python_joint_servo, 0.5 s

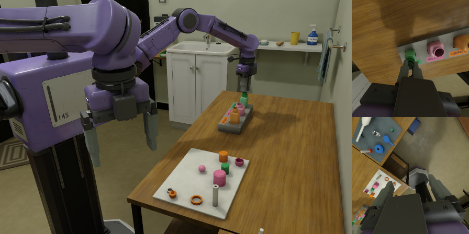R joints 138 20 50 72 102 110 -160, 556 -150 330, 0 0 -100, -36 -93 0, 94. L joints 152 48 -52 63 18 -74 -53, 302 759 131, 0 0 -100, -16 -99 0, 14. Torso joints 686. Base. Camera 921 -403 595, -62 66 -43, 74 67 -3
right.servo_j([2.409, 0.352, 0.874, 1.250, 1.780, 1.916, -2.785])
right.gripper.move(0.094)
left.servo_j([2.646, 0.842, -0.902, 1.103, 0.320, -1.289, -0.927])
left.gripper.move(0.014)
torso.move(0.686)
base.move(0.000, 0.000, 0.000)

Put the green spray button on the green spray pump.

right.servo_j([2.408, 0.353, 0.874, 1.251, 1.780, 1.915, -2.784])
left.servo_j([2.637, 0.850, -0.895, 1.101, 0.317, -1.279, -0.930])
left.gripper.move(0.000)
